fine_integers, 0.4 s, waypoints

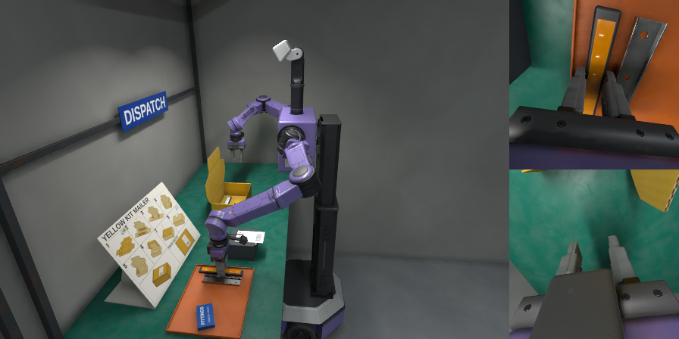R 391 -152 182, 0 0 -100, 100 -1 0, 40. L 311 593 19, 0 0 -100, 2 100 0, 25. Base. Camera 37 1464 797, 14 -91 -38, -99 -14 -3
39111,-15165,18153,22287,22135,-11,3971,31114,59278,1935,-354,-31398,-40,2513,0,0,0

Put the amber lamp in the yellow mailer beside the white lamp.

39122,-15179,18167,22287,22136,-11,3971,31155,59079,5172,-629,-31389,-32,9,0,0,0
